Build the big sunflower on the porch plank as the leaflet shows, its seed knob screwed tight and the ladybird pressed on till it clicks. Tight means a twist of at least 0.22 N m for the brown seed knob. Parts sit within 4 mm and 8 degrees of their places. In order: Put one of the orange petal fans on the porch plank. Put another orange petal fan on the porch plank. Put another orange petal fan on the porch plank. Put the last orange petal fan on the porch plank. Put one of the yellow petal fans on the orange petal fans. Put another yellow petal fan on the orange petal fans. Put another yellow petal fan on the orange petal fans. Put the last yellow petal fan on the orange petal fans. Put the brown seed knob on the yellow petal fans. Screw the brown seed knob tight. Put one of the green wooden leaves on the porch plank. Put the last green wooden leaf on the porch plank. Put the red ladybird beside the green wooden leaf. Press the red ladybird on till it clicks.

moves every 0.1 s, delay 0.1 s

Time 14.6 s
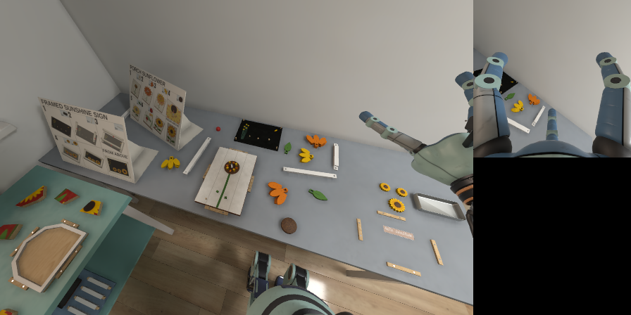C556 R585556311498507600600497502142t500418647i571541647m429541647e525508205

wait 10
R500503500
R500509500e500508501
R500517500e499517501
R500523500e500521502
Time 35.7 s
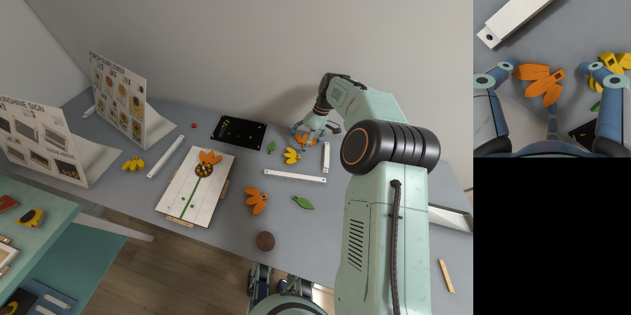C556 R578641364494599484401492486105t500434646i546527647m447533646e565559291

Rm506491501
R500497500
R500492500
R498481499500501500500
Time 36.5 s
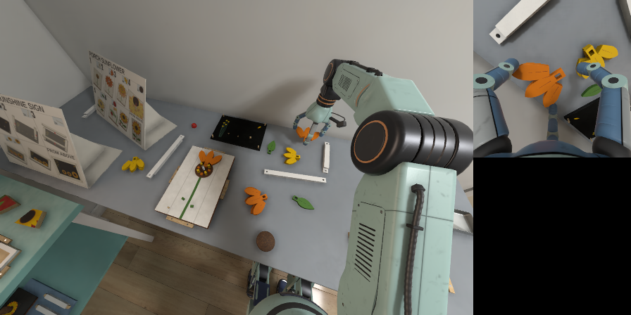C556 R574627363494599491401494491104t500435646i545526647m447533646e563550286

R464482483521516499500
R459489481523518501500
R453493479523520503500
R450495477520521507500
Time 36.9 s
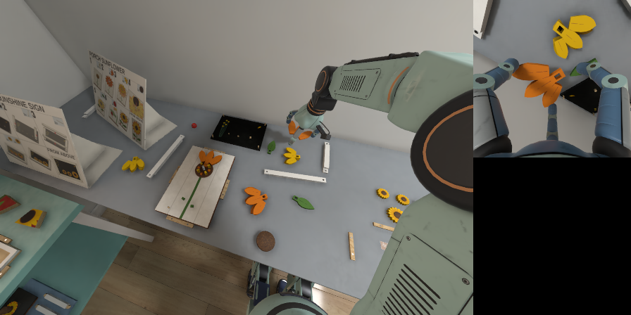C556 R558620357497597524401494514104t500435646i545526647m446532646e556525265

R448497477516521510500
R446497477511521513500
R444497478505520515500
R446498479500519516500
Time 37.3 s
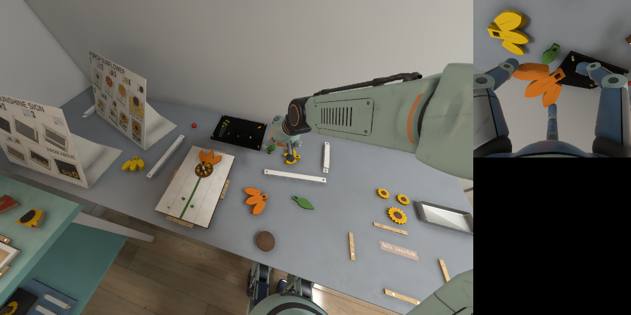C556 R535618348495589546412474541104t500435646i545526647m446532646e550514249

R446499480496519517500
R445500479493519516500
R447502480489519514500
R446504481486520513500
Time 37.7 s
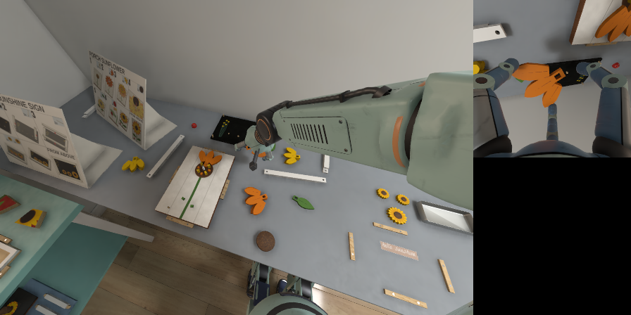C556 R512618339488589543435460565104t500435646i545526647m446532646e546513245

R445506481482520511500
R446508481479520509500
R449511483478519507500
R456515486479516504500
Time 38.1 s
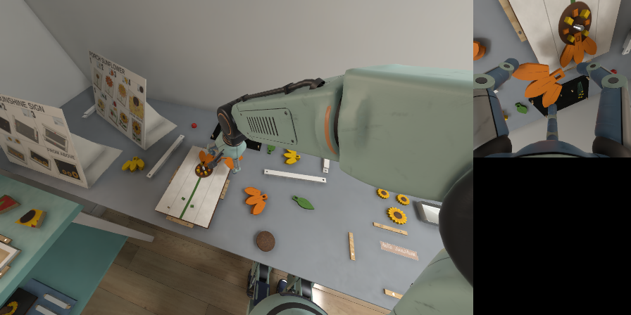C556 R488620330486596523464473589104t500435646i545526647m446532646e539515251

R465521488483513503500
R478521493489508502500
R490517497495504501500
R498511499
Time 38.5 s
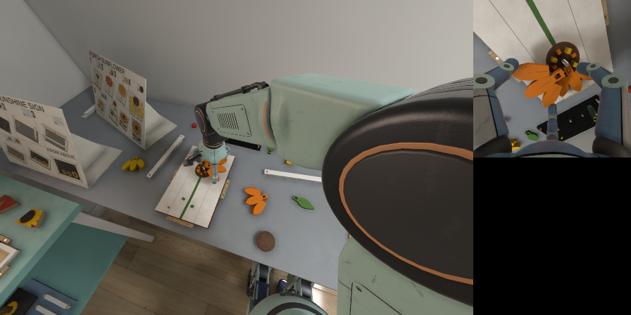C556 R476628325485599506481492598104t500435646i545526647m446532646e530522260

R500506500
hold
hold
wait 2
R501500500500499502500
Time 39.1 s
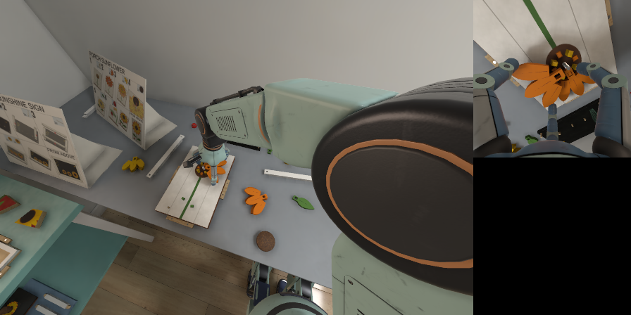C556 R475631325485599505481492598104t500435646i545526647m446532646e529524262

R501501500501499503500
R500503500501499502500
R500504500
R500506500
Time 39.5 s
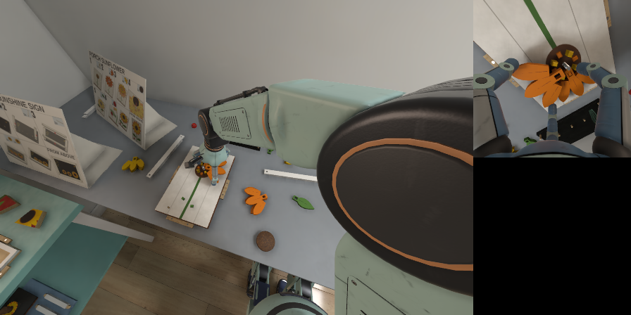C556 R475631325482598506480490598104t500435646i545526647m446532646e530523261

R500506500
R500506500
R500506500
R500505500
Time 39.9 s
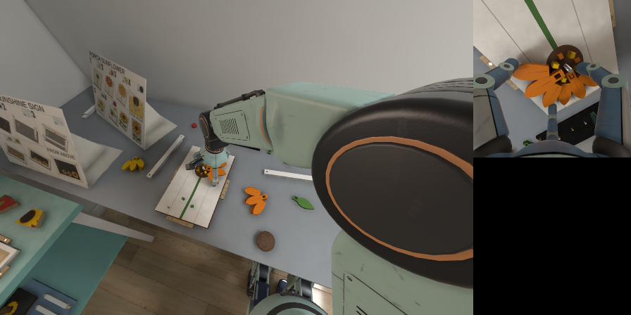C556 R475634325482598506480490598104t500435646i545526647m446532646e529524262

hold
R500501500
hold
hold
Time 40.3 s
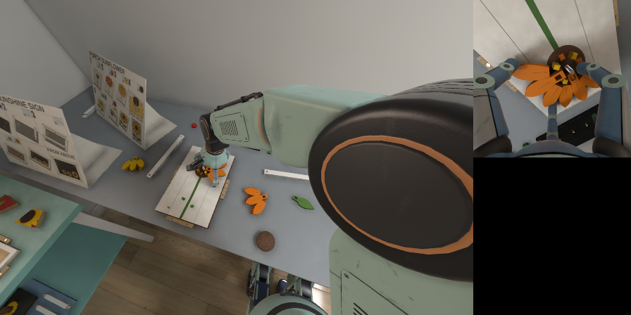C556 R475635325482598506480491598104t500435646i545526647m446532646e529525263

hold
R500500499
hold
R500500499
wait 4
R500501500
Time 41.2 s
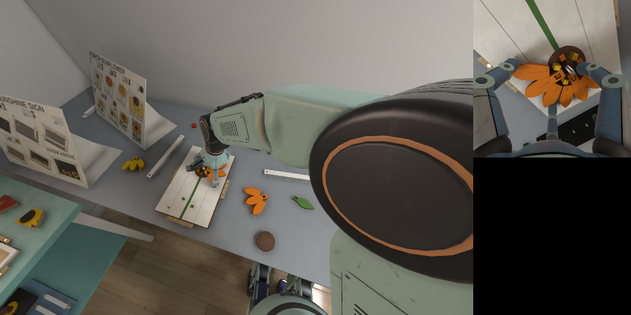C556 R475635325482598506480490598104t500435646i545526647m446532647e529524263

R500502500t501505501m505493500
R500502500t500502500m502498500
Rt500499500i501501500m499501500
Rt500497500i503502500m497501500
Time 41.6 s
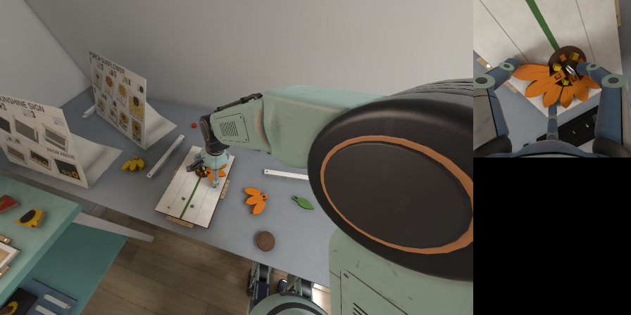C556 R475636325482598506480490598105t500434646i545526647m445533646e529525263

Rt500495500i505503500m495502500
Rt500494500i513507500m492503500
Rt500499500m492503500
R500501500500500501500t500502500m493502500
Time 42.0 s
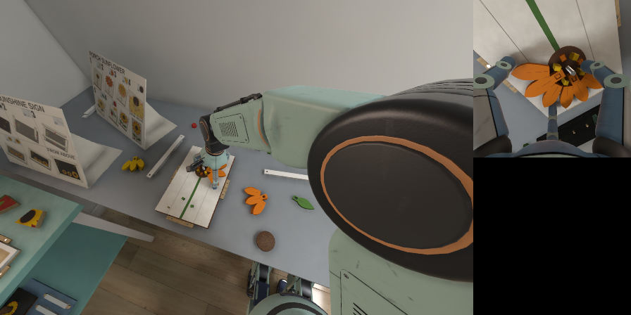C556 R475636325482598506480490597119t500429646i553531647m440536646e529525263

Rt500504500m495501500
hold
R500501500m498499500
Rm503497500
R500499500m504497500
R500494500m505497500
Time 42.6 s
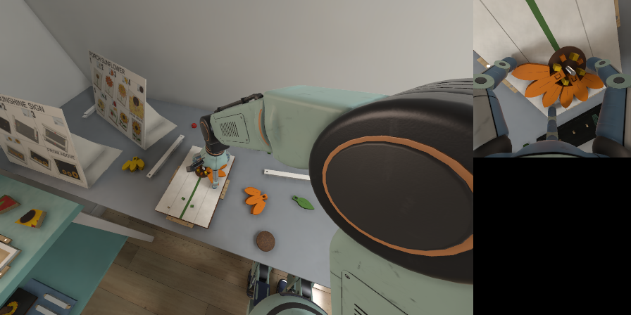C556 R475636325482598506480490597123t500432646i558533647m436537646e529524263

R500486500t500497500i503502499m501500500
R503474497502498500500
R507466492504496500500i503502500
R517469480510491501500
